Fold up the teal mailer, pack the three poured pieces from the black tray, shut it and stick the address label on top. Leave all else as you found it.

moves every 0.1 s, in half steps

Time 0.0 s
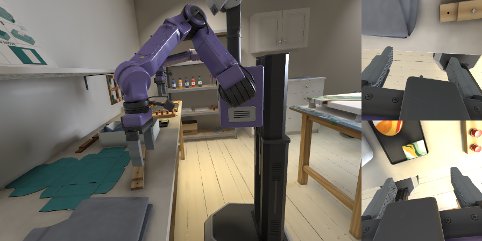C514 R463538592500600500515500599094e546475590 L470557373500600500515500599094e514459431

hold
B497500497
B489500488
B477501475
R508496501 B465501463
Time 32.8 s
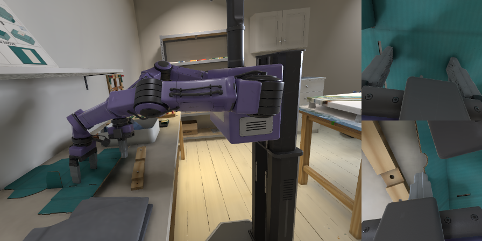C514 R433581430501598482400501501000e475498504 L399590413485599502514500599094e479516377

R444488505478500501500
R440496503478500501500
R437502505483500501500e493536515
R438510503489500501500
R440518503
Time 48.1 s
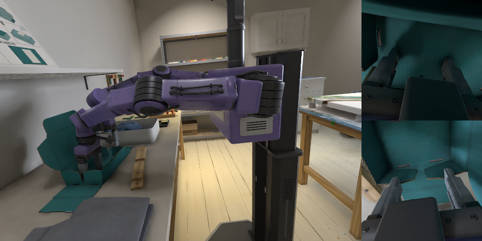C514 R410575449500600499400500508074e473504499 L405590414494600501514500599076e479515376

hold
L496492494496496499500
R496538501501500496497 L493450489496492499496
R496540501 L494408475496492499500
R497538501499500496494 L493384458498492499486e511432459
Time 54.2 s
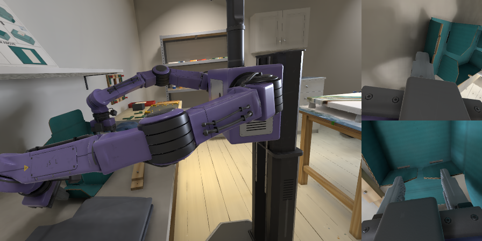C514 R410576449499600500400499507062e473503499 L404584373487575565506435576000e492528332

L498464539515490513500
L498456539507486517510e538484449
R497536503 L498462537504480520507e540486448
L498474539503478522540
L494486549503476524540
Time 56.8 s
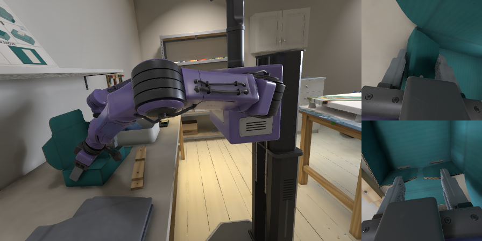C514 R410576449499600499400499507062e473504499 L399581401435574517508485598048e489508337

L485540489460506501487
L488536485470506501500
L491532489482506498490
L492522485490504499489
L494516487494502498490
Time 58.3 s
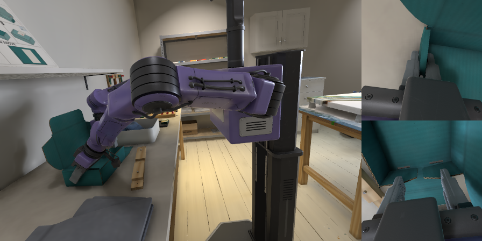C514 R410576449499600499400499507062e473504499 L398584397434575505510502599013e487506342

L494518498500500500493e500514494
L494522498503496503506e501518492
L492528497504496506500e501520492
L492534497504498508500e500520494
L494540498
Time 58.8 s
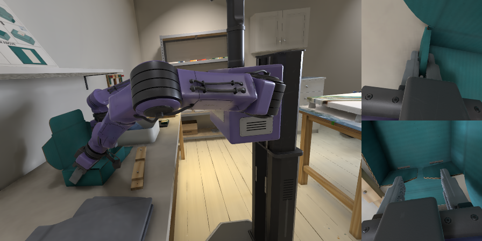C514 R410576449499600499400499507063e473504499 L398585397432573505508501600014e487508341

L494546498501500503500
hold
R497536501502500494500 L495544496
hold
hold
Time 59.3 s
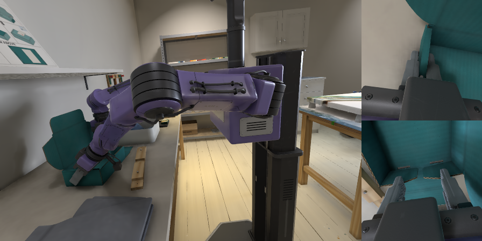C514 R410576449500600499400500507062e473504499 L398586397430571505508501600014e487509341

hold
R496536494 L494536498501500498490
R496530488 L492532497
R493498489501504496500
R494464494499510496494 L492530499
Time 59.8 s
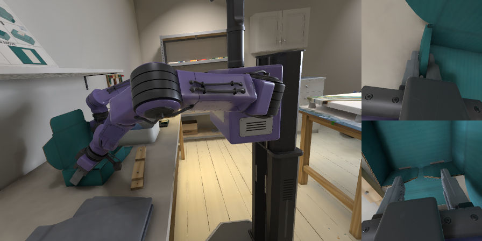C514 R410576448501600500400501508064e473504498 L398586397430572505508501600013e487509341

R490452505498522499500 L492522499501500496500
R486452516499534502494 L492514497
R486474525499542502500 L492512485501498496500
R486484525499546502494 L493512470501494496500
R488486523499546502500e505486516 L498512449501490496500
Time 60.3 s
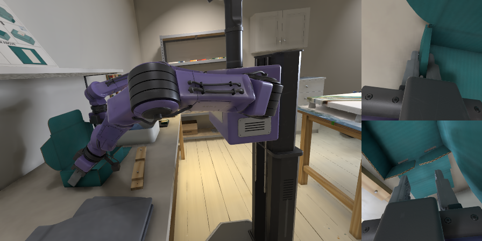C514 R408568452499600499406500534044e475498500 L397586395431572505507500600013e488509340

R491486522499546504494 L503512434499486496500
R490486524501546504500 L505512426499484496500
R488488523501548504494 L504512425499484496500
R490490524499546504500 L503512434499486496500
R490492524499546504494 L502514444499488496500
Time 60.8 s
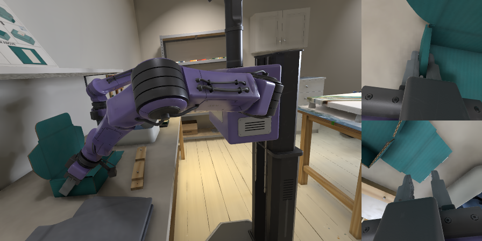C514 R406565457496600499423497563026e476495502 L398586382431572499498500600013e491508334

R490500524499546504500 L502522463501492498500
R491510522501546503494 L502530480500496500500e504520489
R491518520501546503500
R491522516499546504494
R489526515499546504500
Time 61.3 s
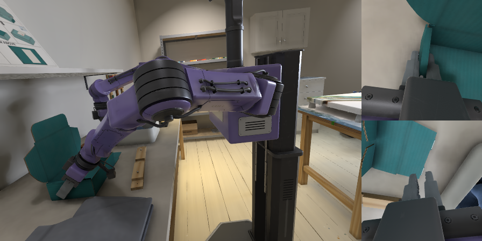C514 R405566461493600501445496583014e477492503 L398586379431572497495500600013e492508332

R490526518499548504495e500502506
R490526518501546503500
R490526518501546503500
R490526518501546504500
R491530516499546504492
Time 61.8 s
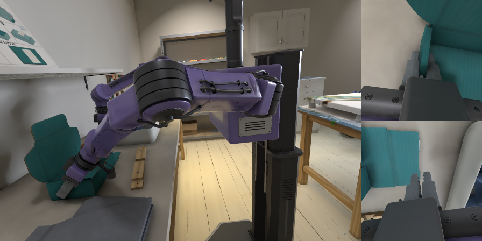C514 R403572466491600503480495598000e477493503 L398586379431572497495500600013e492508332

R492550512499536504500
R492566510499526502500
R494560504500514500500
hold
hold
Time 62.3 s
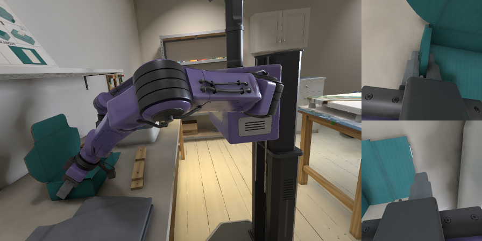C514 R403581468490599504495495600000e476495502 L398586379431572497495500600013e492508332

hold
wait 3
R497502495
L502530494
R497502495
hold
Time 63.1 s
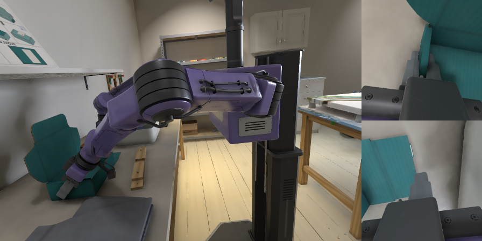C514 R403581467490599504495495600000e476495502 L398586379431572496495500600013e492508332

hold
Re499508510
Re496520524
R497504497e494534538
Re493542542
Re493548542
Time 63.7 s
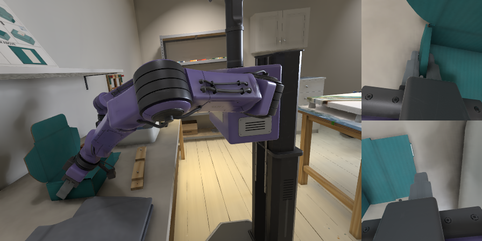C514 R403581467490599504495496600000e475500506 L398586379431572496495500600013e492508332

Re494550538
Re495554534
Re498546527
hold
hold
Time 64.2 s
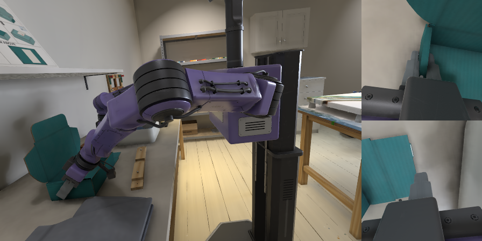C514 R403581467490599504495496600000e474509513 L398586379431572496495500600013e492508332

hold
R496502499
hold
hold
R489524501
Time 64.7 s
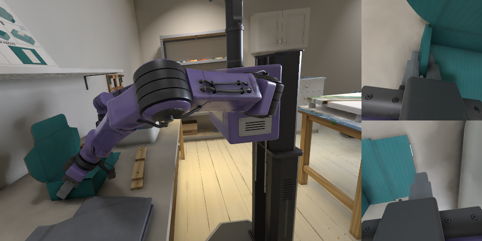C514 R403581467490599504495495600000e474509513 L398586379431572496495500600013e492508333

R483546501
R485558501
R491554497e494532492
R496540494
R497528491
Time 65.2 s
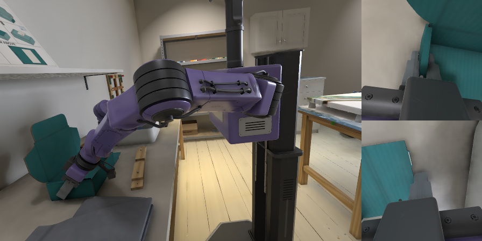C514 R401590467490599504495495600000e473515511 L398586379431572496495500600013e492508333

R496516488
R497508484
R497504484
R497500484496500501500
R496490488485500499500
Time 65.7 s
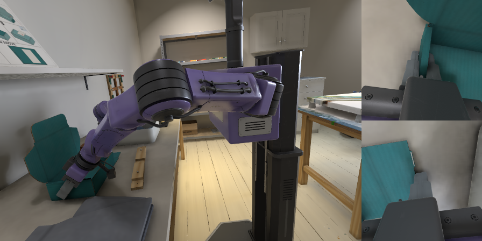C514 R401591467490599504495496600000e473515510 L398586379431573496495500600013e492508333

R496482486475500498500
R497474484465500497500
R498470480457500496500
R498472474453500497500
R499476466450500498500
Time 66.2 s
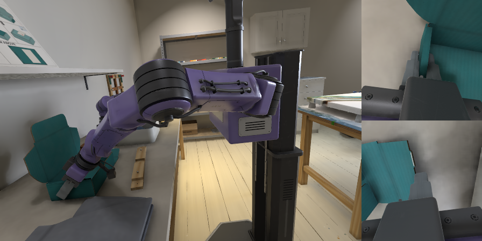C514 R401585465492597478495521598000e475516518 L398586379431573496495501600013e492508333

R498482455450500498500e514532540
R499490445450500498500
R499506439449502500500
R497522444451504503500
R498526461454506506500
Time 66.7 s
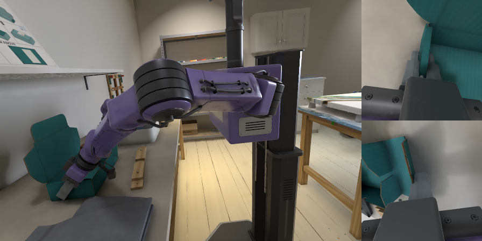C514 R402584455491584447496553584000e477523525 L398586378431573496495500600013e492508332

R499522472458508507500
R500500475467510510500
R499480470477510511500
R501460460487512515500e516492528
R498450455492514516510e513480523
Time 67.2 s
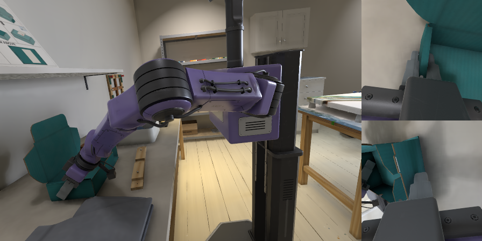C514 R402581451480571433497568573000e481527532 L398586378431573496495500600013e492508332

R499460460498518520507e510474520 L499528497
R497472459499522523540e508468515
R494484449502524526540e499462502
R492490442502524526540e492452487
R493496451502516520512
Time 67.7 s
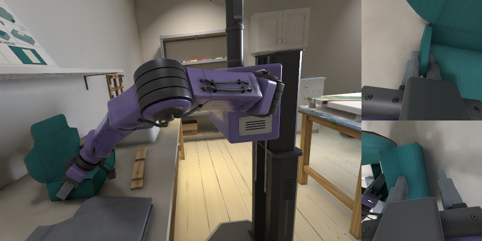C514 R402575442457566438497567574054e482520534 L398586378431573496495500600013e492508332

hold
hold
hold
hold
hold
hold
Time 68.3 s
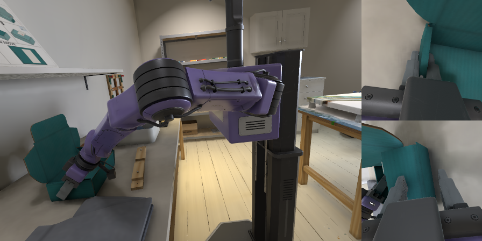C514 R402574440454564439496568574055e481517533 L398586378431573496495501600013e492508333

R492502472512508508500
R489500450522514518497e476448444
R485502436532516523500
R480508441539514523503
R478516453542510518500
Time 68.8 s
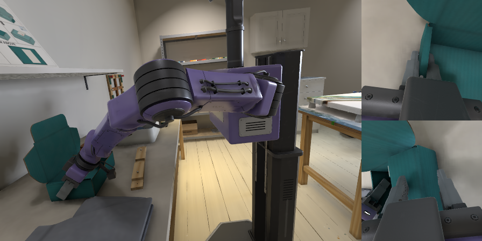C514 R401574432443567452495556583055e477510523 L398586378432573496495500600013e492508333

R475520460546506515500
R479530468547504509500
R479536474547502505500
R481540487547502503500
R484542497547500503493e491508425
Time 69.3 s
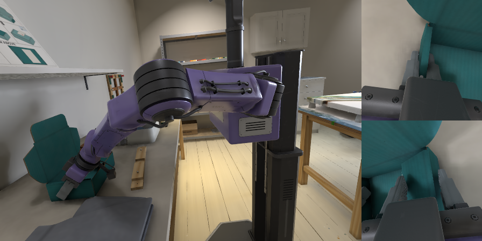C514 R397579426436573477495526596055e473507504 L398586378432573496495500600013e492508333

R486542504544496500500
R490542505540492499490
R492534512530492499500
R494530511517494499490
R495522515509496499489
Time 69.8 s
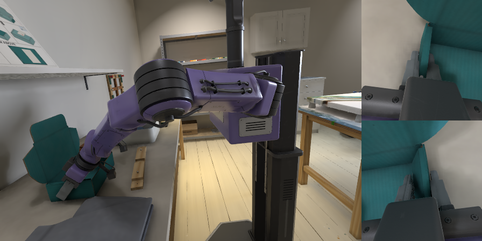C514 R396585428435576494491500600030e472509495 L398586378432573495494501600013e492508333

R496516511504498499490
R498514514504500499490
R496514513506500500490
R494514511509500499490
R495516509509500499490
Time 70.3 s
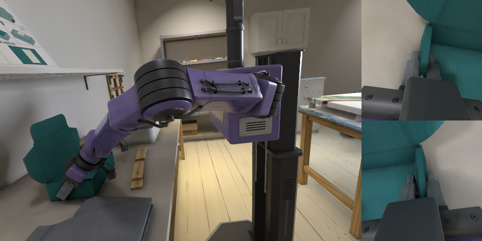C514 R396585429435575492490501599019e472508497 L398587378432573496494501600013e492508333

R496516507509500499490
R496516505509500499491
R494516504509500499492
R494516504507500498492
R495516503506498500493
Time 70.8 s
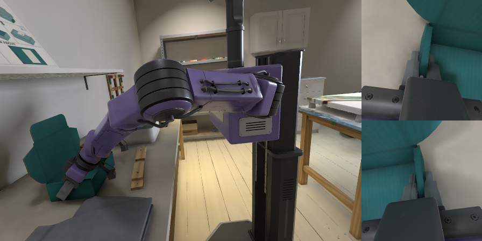C514 R396585430435576494491500600014e473508497 L398587378432573496494501600013e492508333

R496516501504496499493
R496516501503496499494
R496516501500498500494
R494518500497502503500
R494524500496504507506
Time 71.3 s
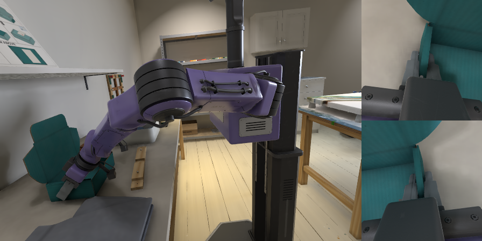C514 R396585430435576496493498600013e473508496 L398587378432573496494501600013e492508333

R494530500495504509500
R494536500497502509500
R494542500e496526501
R496544501e496526501
R496544501e497520497
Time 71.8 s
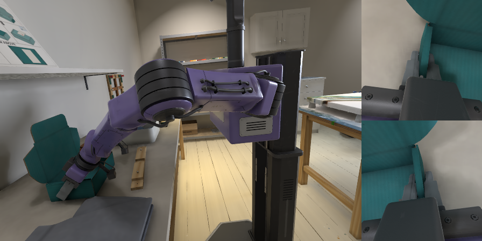C514 R396586430431572496494500600014e472509496 L398587378432573496494501600013e492508333

Re499514497
hold
hold
hold
R496522501499500496492 L493516502501502503504
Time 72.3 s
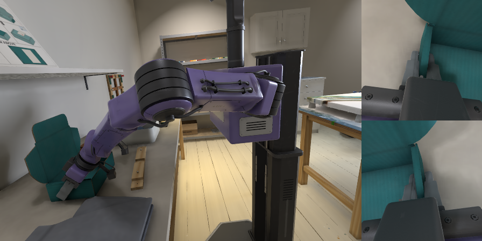C514 R396586430431572496494500600013e472509496 L398587378432573496494501600013e492508333

R495512503 L492508506502500501500
R502510513499500496504 L499506516
R510508527499498496500 L509504530502498501500
R523508550 L525504552
R537508567499496496500e510480571 L541504573502496501500
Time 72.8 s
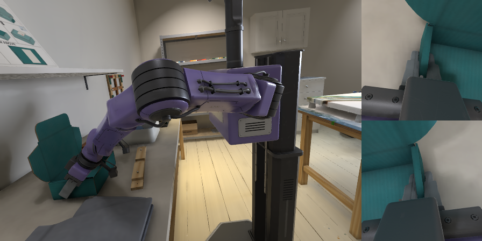C514 R397586434431573496494500600013e473507500 L400587381432573495494501600013e492507334

R548508579499496496500e516480585 L552504585502496501500
R551508582499496497500e521480589 L555504588501496503500
R546508576499496497500e524482582 L551504580501496503500
R540508564499496497519e522490568 L544504569501496503519
R526504542 L529502545
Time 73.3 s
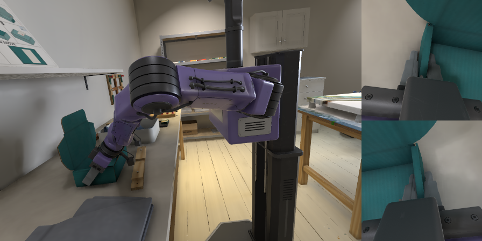C514 R405586449432573494491500600013e477503517 L409587396433574493491501600016e488506340

R517496525501498498522 L517494525502500501505
R515462511501500490500 L516462509503500492500
R523424508502502482505 L523424501503500484511
R534390511501508477500e535432522 L538392494503504478500e538440468
R546382521499514479504 L551382485503508478519e549444453
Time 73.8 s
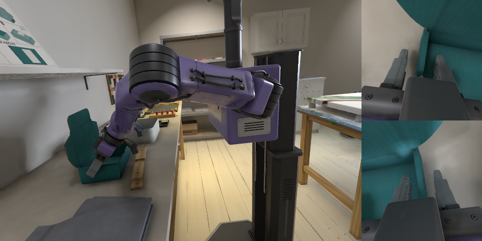C514 R410577454438579495491500600040e481495521 L415577400438578494490500600047e491499339

R548384539496526482500 L562386472504514480500e564454433
R549394554496534486504 L564396458505518485518e577466420
R546414578495542490500 L562410438506520489500e587486409
R541436598494544492505 L557424424505520491510e592504406
R533460618494546494500 L547442421505518491500e585518416
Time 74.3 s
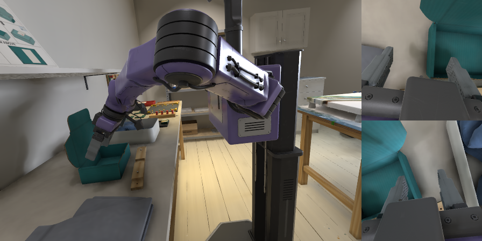C514 R420556466446584505514503599053e492484531 L427556391446584504502497600094e507493323

R524476632494548492504 L533458431504516493500
R517488638496548492500 L519476454
R515494640496546492504e555510562
R517496640496546494500e555520562
R518498643494546494505e555526562 L501500498
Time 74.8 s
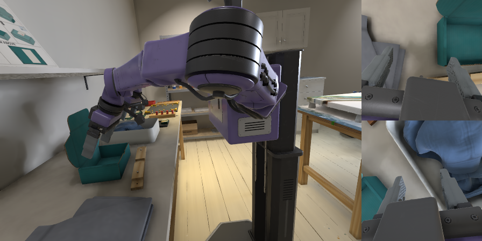C514 R424553494454587518546505589061e503484544 L432550381449586509509495599094e516496314

R522498642494546494500e555526556
R528498640494546494504e556528554
R535500636496546492500e556534552
R542502634496546492504e559540551
R551506633496546492500e561550550
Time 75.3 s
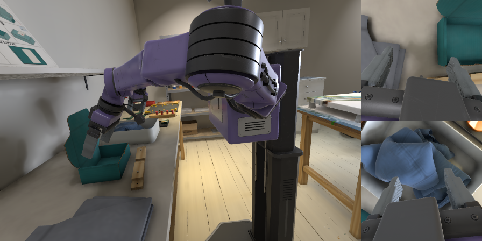C514 R429552522466590527572506569074e515491556 L432550381449586509509495599094e516496314

R556508630496546494504e562576554
R561508628496546494500e560602554
R564510626496546492505e558622549
R565512627496546492500e556616535
R565518627496548492504
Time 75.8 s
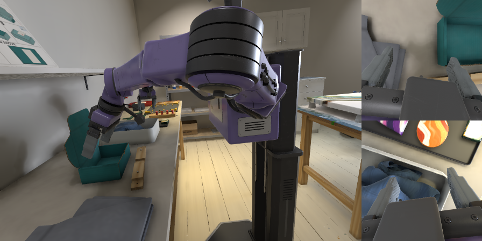C514 R441554549480592533590505543083e528511566 L432550381449586509509495599094e516496314

R567528621496548492500
R568540613496548492504e546582509
R566560600496546492500
R562574588496544492503
R553576568497540495500
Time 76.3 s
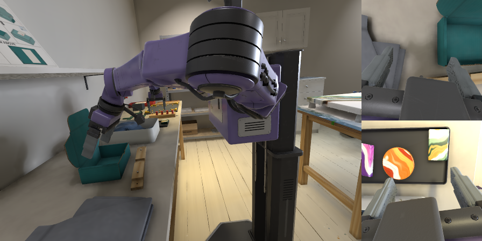C514 R454563571495594533599501512094e538528568 L432550381449586509509495599094e516496314

R544566552497532495500
R528544530499520497500
hold
hold
hold
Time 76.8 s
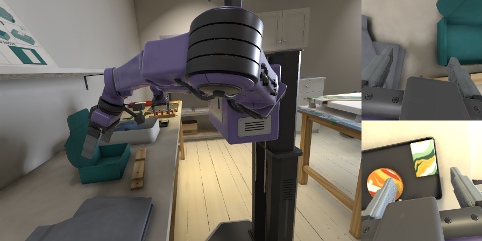C514 R460572578502595532600499497094e541533568 L432550381449586509509495599094e516496314

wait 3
R502498501 L504498499
R503496503 L506496500
L507494498
hold
hold
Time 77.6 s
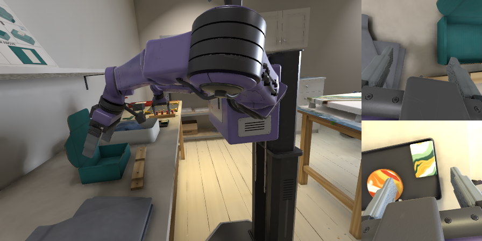C514 R460571579502595532600499497094e542534568 L433550381449586509509495599094e517496314

hold
R506526527500502500469
R510554554500502500464
R512576561
R509578549e513534492
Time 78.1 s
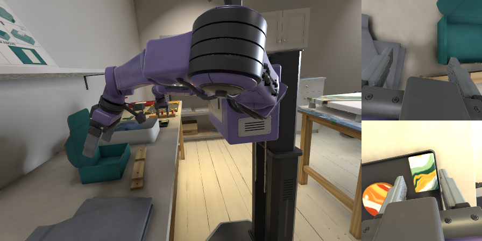C514 R461578585502595532600499496058e543537567 L433550381449586509509495599094e517496314

R504560527
R499536510
R489516503
R477504501
R468500502
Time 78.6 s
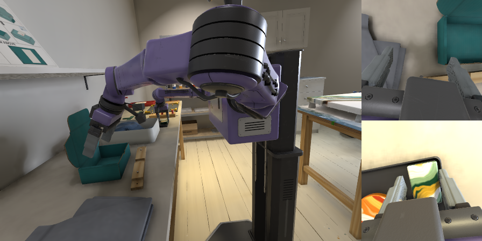C514 R460586589502595532600499496058e543538567 L433550381449586509509495599094e517496314

R468500502
R477500501
hold
R500500500
R506502500e508500501
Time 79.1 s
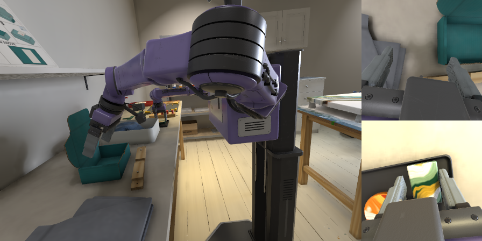C514 R456586589502595532600499496058e539532568 L433550381449586509509495599094e517496314

R506506500
R504510499
R503510499
R500510500
R500508500
